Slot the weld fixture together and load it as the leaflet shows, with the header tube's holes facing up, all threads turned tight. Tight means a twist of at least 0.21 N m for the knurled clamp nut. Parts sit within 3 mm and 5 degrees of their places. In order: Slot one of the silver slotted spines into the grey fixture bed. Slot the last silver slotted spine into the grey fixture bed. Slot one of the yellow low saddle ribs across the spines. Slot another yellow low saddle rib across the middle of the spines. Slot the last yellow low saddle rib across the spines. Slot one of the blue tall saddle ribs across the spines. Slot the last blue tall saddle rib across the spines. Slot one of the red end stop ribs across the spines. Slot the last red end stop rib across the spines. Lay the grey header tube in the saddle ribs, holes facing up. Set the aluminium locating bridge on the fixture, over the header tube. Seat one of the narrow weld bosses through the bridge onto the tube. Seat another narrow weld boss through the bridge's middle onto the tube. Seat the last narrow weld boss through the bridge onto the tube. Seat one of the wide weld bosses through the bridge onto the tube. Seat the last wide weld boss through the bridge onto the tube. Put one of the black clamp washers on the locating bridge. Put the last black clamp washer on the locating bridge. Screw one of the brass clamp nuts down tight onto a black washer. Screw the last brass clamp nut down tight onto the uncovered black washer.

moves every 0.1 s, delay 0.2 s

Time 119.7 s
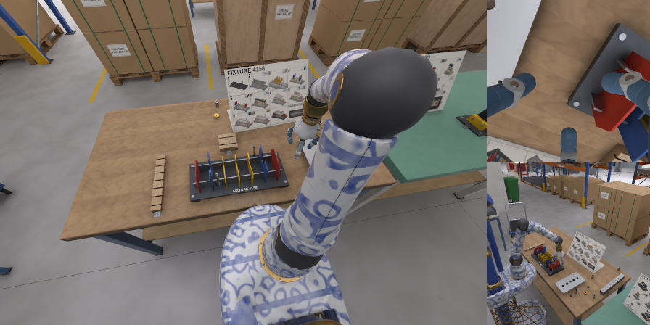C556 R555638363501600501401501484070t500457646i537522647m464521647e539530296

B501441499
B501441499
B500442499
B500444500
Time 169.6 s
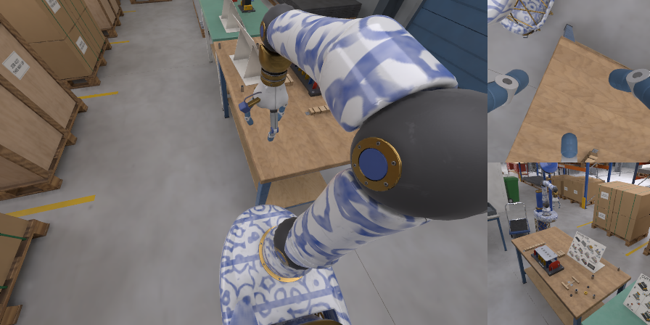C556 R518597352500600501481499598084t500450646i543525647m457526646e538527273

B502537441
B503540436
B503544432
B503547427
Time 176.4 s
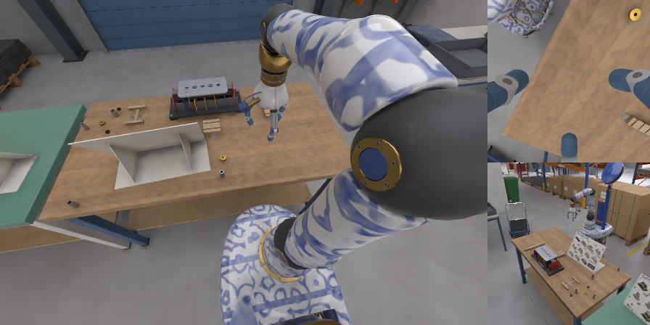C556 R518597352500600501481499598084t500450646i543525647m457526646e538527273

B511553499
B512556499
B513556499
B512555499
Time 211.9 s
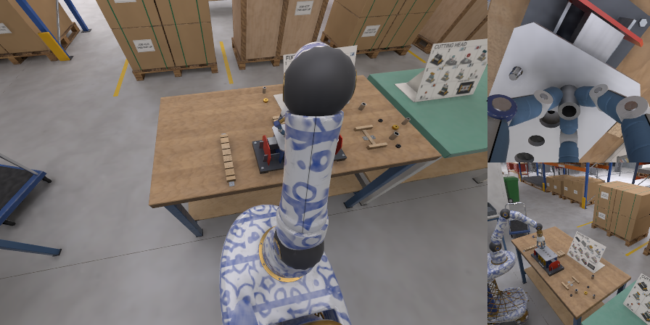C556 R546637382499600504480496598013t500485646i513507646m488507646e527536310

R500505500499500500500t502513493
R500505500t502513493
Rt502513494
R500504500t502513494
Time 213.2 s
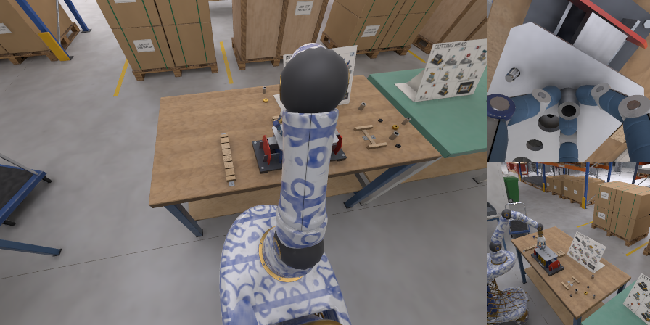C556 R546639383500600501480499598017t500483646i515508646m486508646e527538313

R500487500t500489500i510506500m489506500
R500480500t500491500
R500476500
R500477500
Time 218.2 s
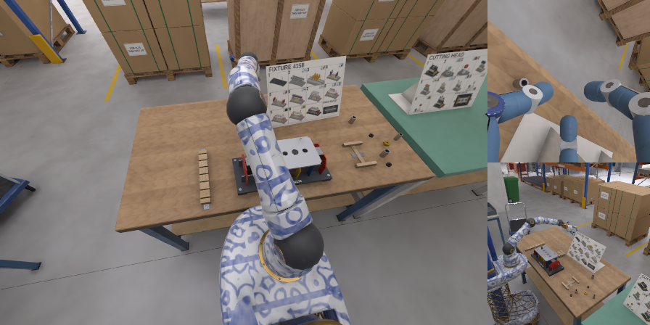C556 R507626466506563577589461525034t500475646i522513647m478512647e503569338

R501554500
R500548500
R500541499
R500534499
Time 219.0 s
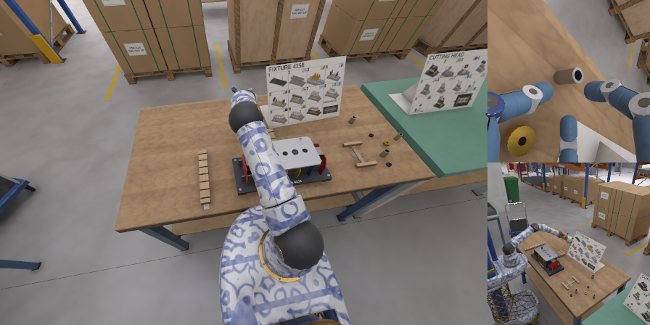C556 R508663466506563578589461524034t500475646i522513647m478512647e503585345

hold
R501501509
R502504518500501500500
R502508525
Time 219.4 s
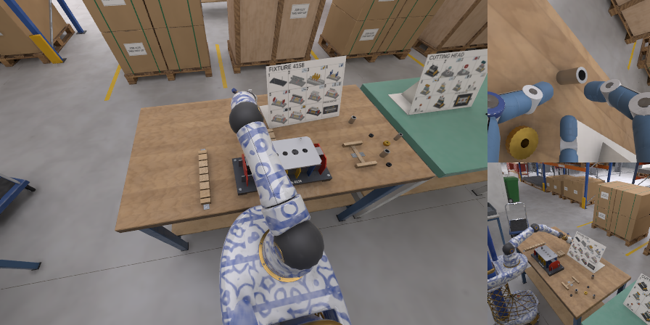C556 R507663467506563578589461524034t500475646i522513647m478512647e503586346

R501511525
R501513519500500500500
R501514512
R500509506
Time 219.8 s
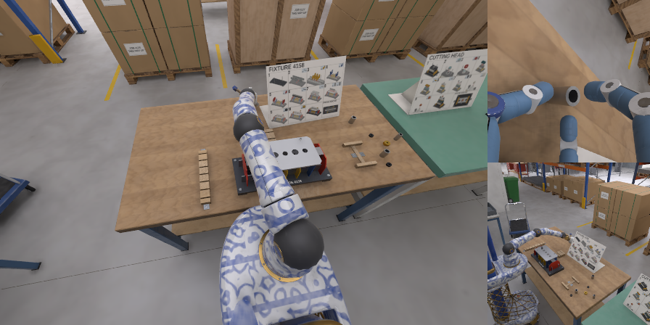C556 R508667476507563577589461524034t500475646i522513647m478512647e505600350

hold
hold
hold
Rt500504500i496497500m504498500
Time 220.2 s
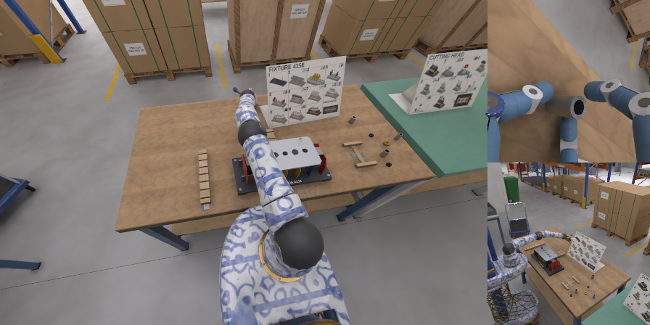C556 R508670478507563577589461524034t500475646i522513647m478512647e508609352

hold
Rt500504500i495497500m505497500
Rt500504501i495498500m505497500
Rt500504501i495498500m505497500
Rt500502500i495497500m505497500
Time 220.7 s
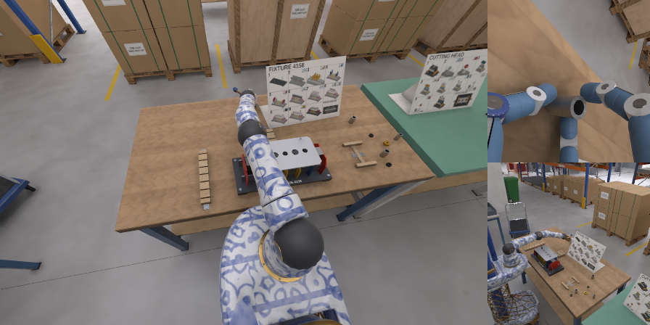C556 R508670478507563577589461524026t500479646i518510647m482510647e508608352

Rt500504498i494496497m506496497
Rt500509495i489493493m512493493
Rt500514493i485492490m516490489
Ri489494493m513489491
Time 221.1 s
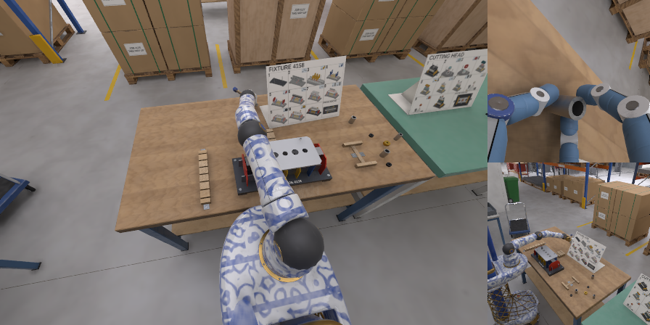C556 R508670478507563577589461524019t500481647i514508647m485509647e508608352

R500499500t500514493i492495496m511487492
R501498500t500514494i494495497m510487493
R500493500t500512495i497497499m507488495
R500484500t500511495m507487494
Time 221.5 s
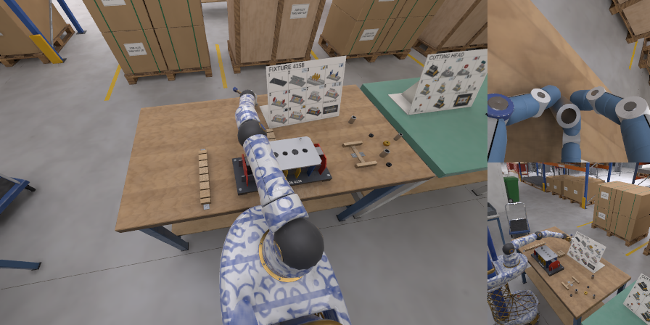C556 R508670478507563577589461524012t500482646i509505643m489509645e508608352

R497478497t500512494
R493478492498500500500m508486493
R485480484496501500500
R477484474494500500500t500513494i496496498m510485493
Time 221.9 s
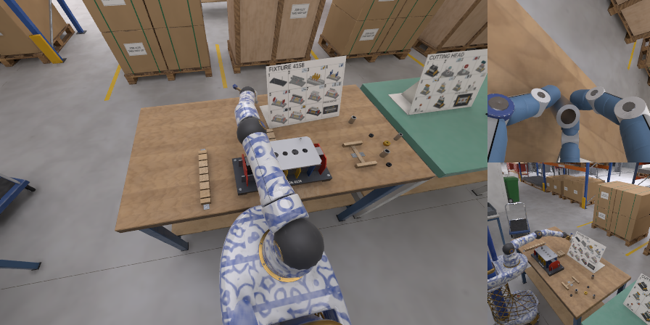C556 R508665478507563577589461524013t500482646i509505644m488509645e507604351

R471488464492500500500t500514493m511485491
R469491457490500501500
R473494452489501501500i497497498m511484491e472466473
R481497447488501501500e477466472
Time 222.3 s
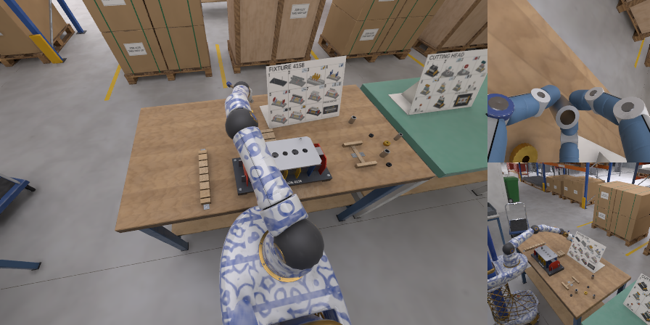C556 R499658468506569572589463527012t500482646i508504644m487508646e498590345

R490499445487501501500
R500501444487501501500i498498499
R508504445488500501500
R514507448489500501500
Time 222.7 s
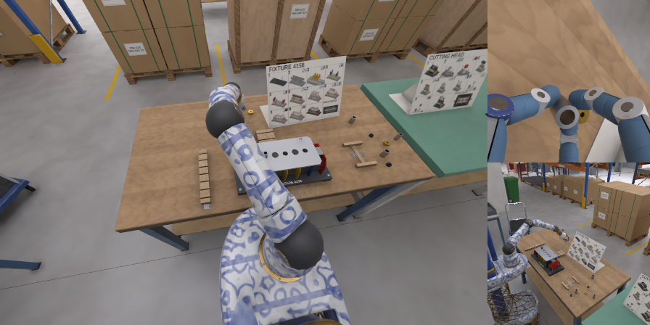C556 R491657446505579561590469532012t500482646i508504644m487508646e489575334

R516511455491500501500
R514514466492501500500
R510517479t499515493i499498499
R505519490497500500500
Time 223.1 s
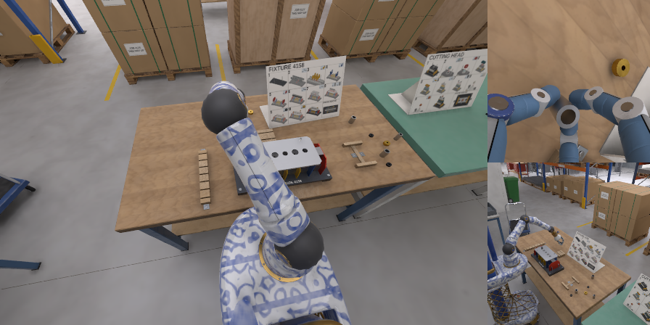C556 R496660425504587550590475536012t500482646i508504644m487508646e492561326

R502516497
R500508499499500500500
R500501500
Rt499515493i499499500
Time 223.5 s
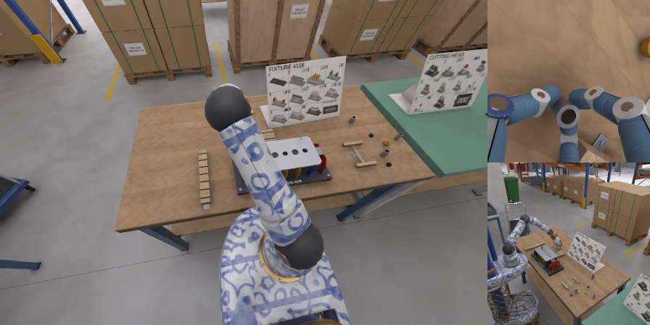C556 R498667419504589546590477537012t500482646i509504644m487508646e493562326

hold
hold
hold
R501500500
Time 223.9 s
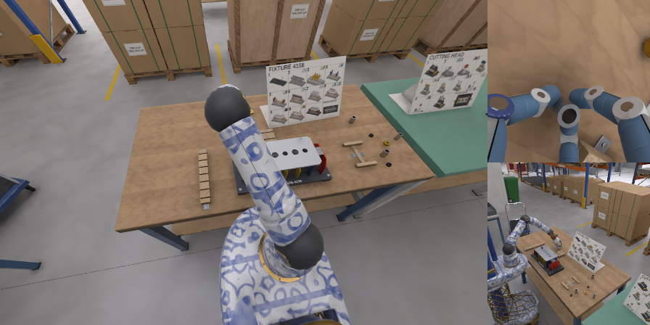C556 R498668419504589545590477537013t500482646i509504645m487508646e493562327

hold
hold
hold
R501500501499500502500
R501502503499500504500t499515492
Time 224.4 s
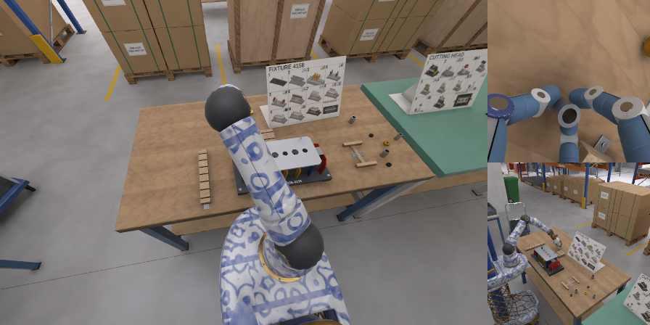C556 R498668419504589545590477537013t500482646i509504645m487508646e493562327

R502503504498500506500
R502503504498500506500
R501504502
R500505501
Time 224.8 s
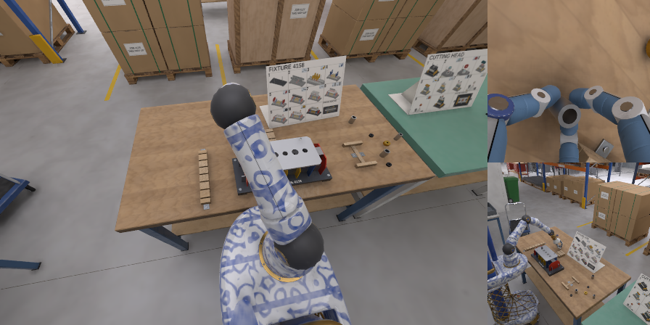C556 R499669420500590544591482537013t500482646i509504645m487508646e497562329

R500505500
R500505500
R500506499
R500500500
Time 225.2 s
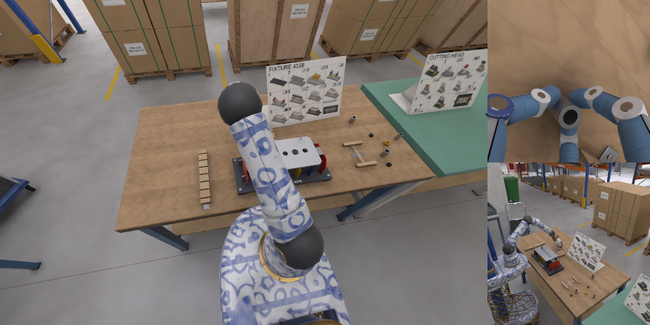C556 R499671421498590543592485537013t500483646i509504645m487508646e499562331

hold
Rt499514493i499501499
hold
hold
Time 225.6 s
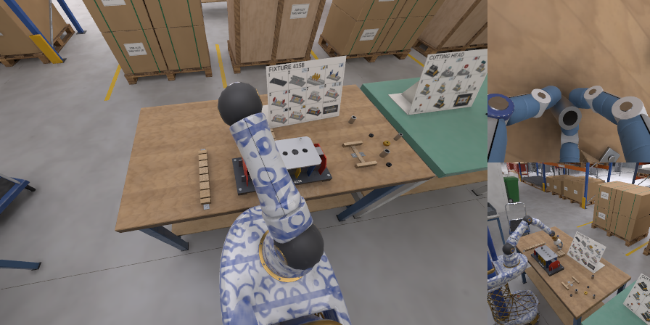C556 R499671421497590543592485537012t500483646i509504645m487509646e499563331

hold
R501499500t499513494m512488492
Rt500506498m505493497
R500498500t500499500i501500500m500499500
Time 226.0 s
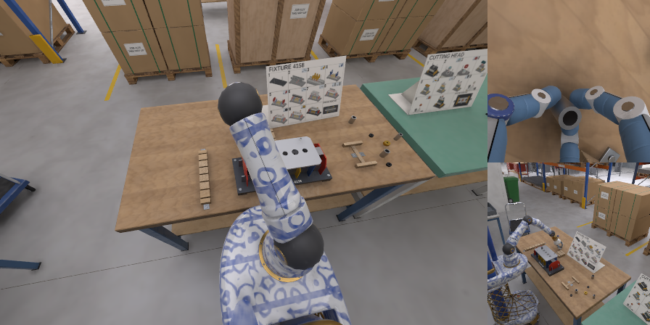C556 R499671421497590543592485537013t500483646i509505645m487509646e499563332

Rt500499500m499500500
Rt500499500i502501500m498500500
R500499500499500500500t500499499i502502500m498500499
R500499500497500500500t500497499i504502500m497501499
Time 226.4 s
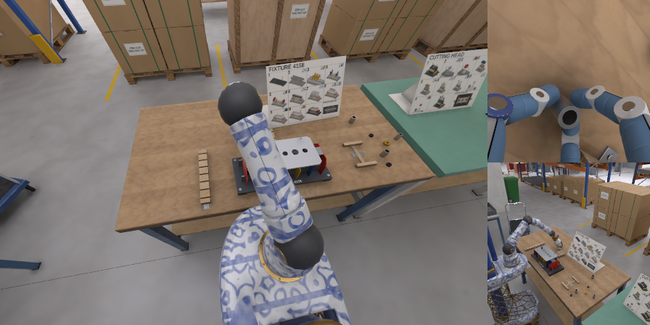C556 R499671421497590543592485537016t500481646i510505645m486510647e499562331

R500498500494500500500t500489500i512507501m490505500
R500498500490500500500t500487501i515509502m488506501
R500497501487500499500t500492501
R500497500484500499500i507505501m495502500
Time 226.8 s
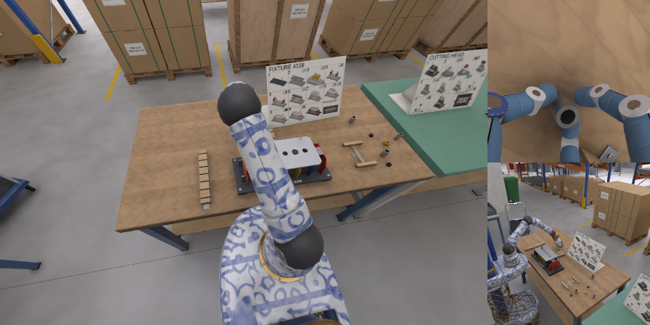C556 R499670421497592539592487538025t500476646i515508645m482512646e499563332

R499497500482500499500
R500497500483500499500
R499498500485500499500
R500498500489500500500
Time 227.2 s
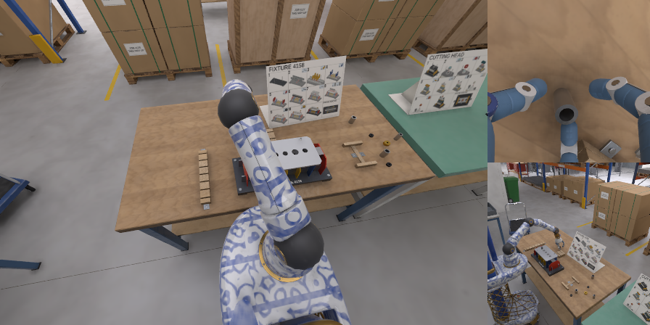C556 R499669420499598518591494540047t500468647i527515646m473516646e498570337

R500499500492500500500
hold
hold
hold
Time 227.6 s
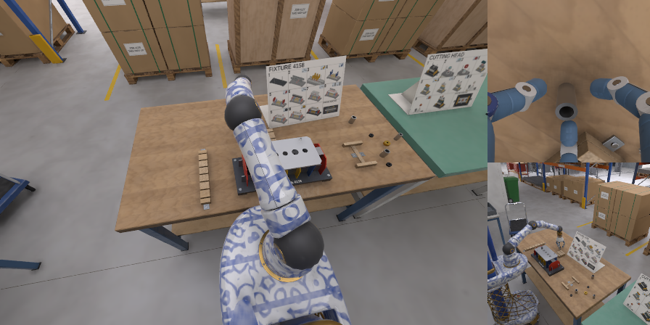C556 R499668420500600501591499541047t500468647i527516647m473516646e501579342

hold
Rt500505500i496498500m504498500
hold
Rt500505500i496497500m504498500
Rt500505500i496497500m504497500
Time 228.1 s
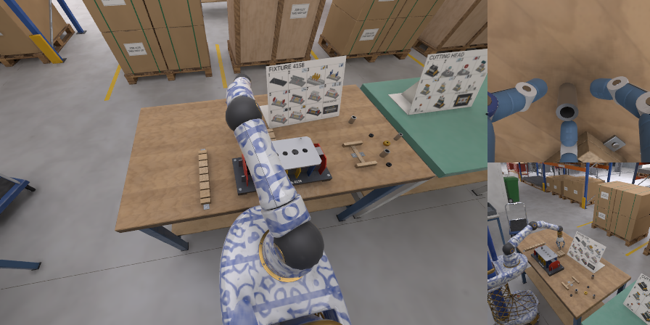C556 R499669420500600500591500541046t500469647i527515647m473516646e501579343

Rt500505500i496497500m504497500
Rt500505500i496498500m504498500
Rt500505500i496498500m504498500
Rt500505500i496498500m504498500
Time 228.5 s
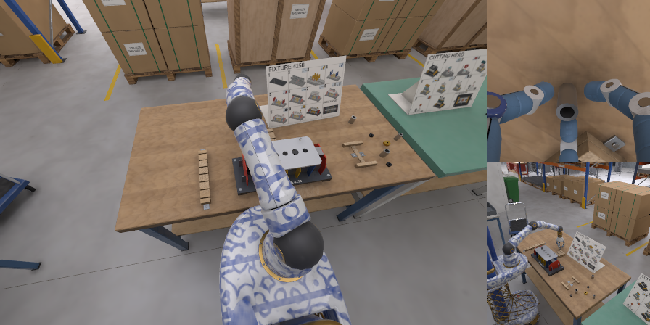C556 R499669420500600500591500541033t500476647i521512647m478512646e501579343

Rt500505500i496498500m504498500
Rt500505500i496498500m504497500
Rt500505500i496498500m504497500
Ri496497500m504497500
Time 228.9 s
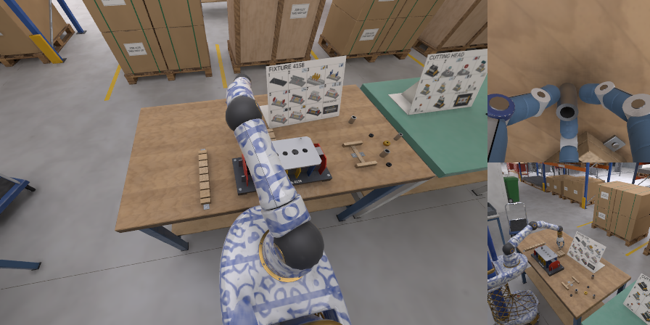C556 R498669420500600500591500541022t500483647i517510647m483510646e501579343

Rt500500499i495497500m499500500
Rt500505497i495497497m505497497
Rt500511495i488494493m513492493
Rt500513494i487493491m517491491
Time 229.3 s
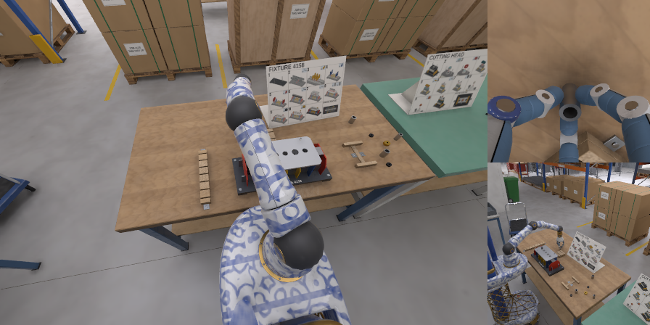C556 R498668420500600500591500541016t500485647i514508647m485509647e501579343

R500494500
R501485500m516490491
R504474495i487494493m515490491
R509465487500499500500
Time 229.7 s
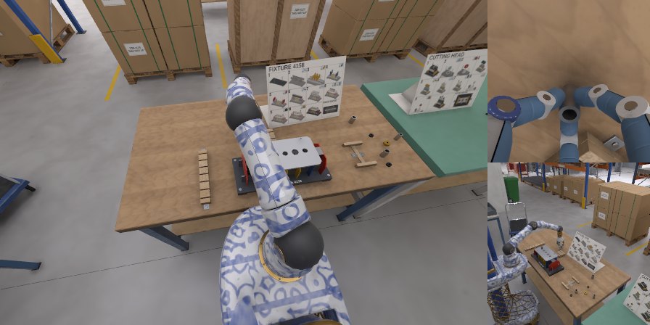C556 R499668420500600500591500541013t500487646i512507646m486509647e501579342

R515461478501497500500i486494493m516489491
R521462469502495501500t500513493i484493491m518488489
R526465462503494501500t500515492i483492489m520487487
R529468458504493500500i482491489m521487486
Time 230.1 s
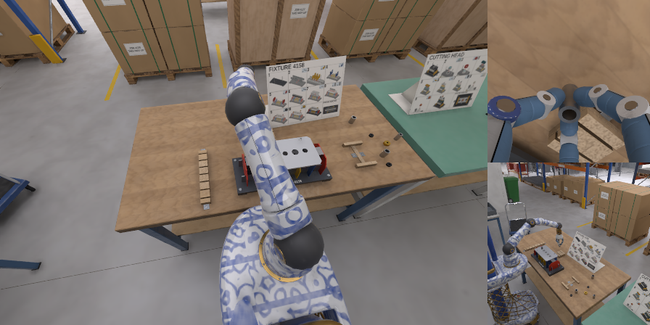C556 R502655415500600501591500542013t500487646i512507646m485509647e502568337

R529472457504492500500
R530475456504491500500
R531477455504490499500
R531478454504491499500
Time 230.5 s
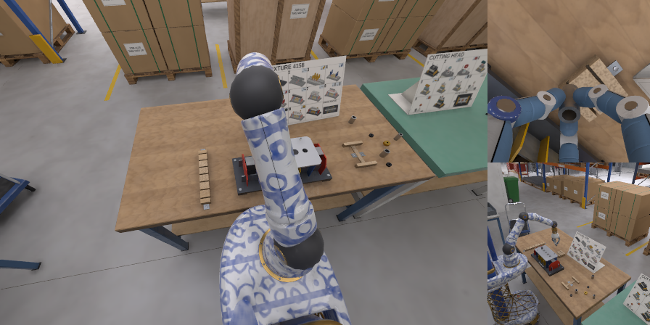C556 R513642399498600508586498551013t500488646i512507645m486509646e508547320

R531479454504492499500
R532480454503493499500
R531483456502495499500
R529487458
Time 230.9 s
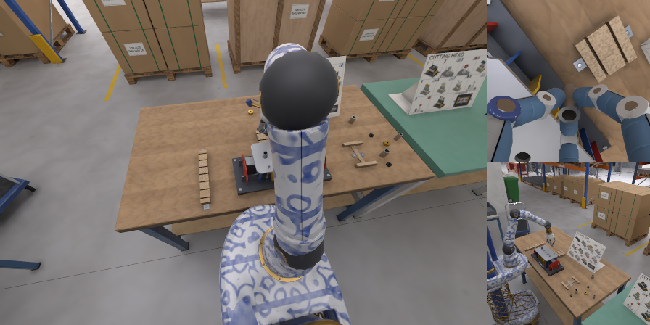C556 R526633380497599515579493561013t500488646i512506645m486509646e520533300

R525493464i482493490m520486487
R520500472
R513508483
R506514492
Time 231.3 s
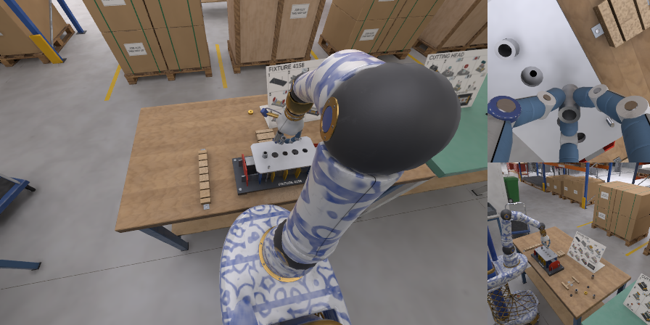C556 R538627364496598518576491564013t500488646i512507645m486508646e533527281

R502513498t499510495i488496494m515490491
R500507499t499510495
Rt499510495m516490491
Rt499510495
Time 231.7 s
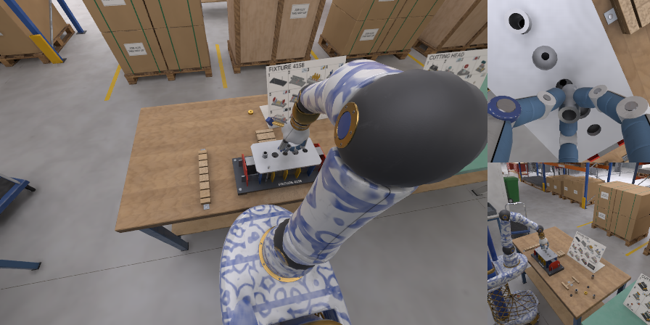C556 R542632359497598517576491564013t500488646i512507645m485508646e535527280

hold
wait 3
R499500500
hold
Rt499510495m517489490
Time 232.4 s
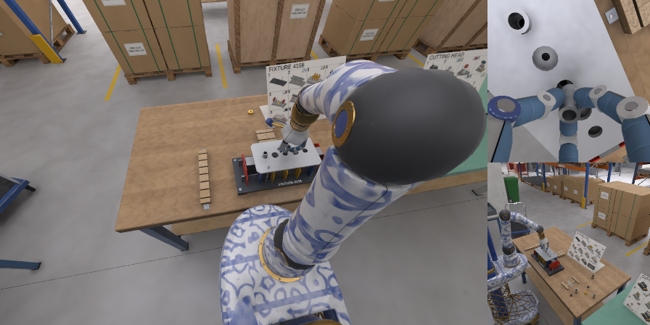C556 R542632359497599517576491564013t500488646i512507646m485508647e535527280

hold
R500500500
R500504500498500499500
R500507501496500498500
R499507501
